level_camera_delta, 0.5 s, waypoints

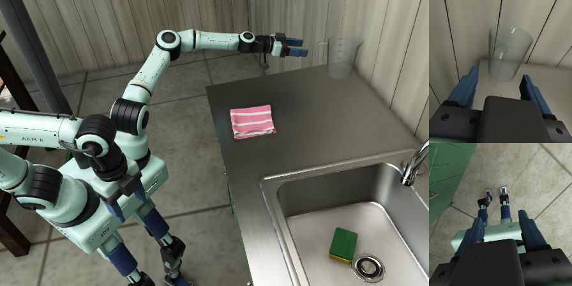R -276 641 499, 0 100 0, -59 0 -81, 59. L 265 697 1256, 97 24 5, 5 0 -100, 71. Camera 1733, -8 68 73, 99 12 0

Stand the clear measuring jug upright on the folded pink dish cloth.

R500500500 L503501507501500497500
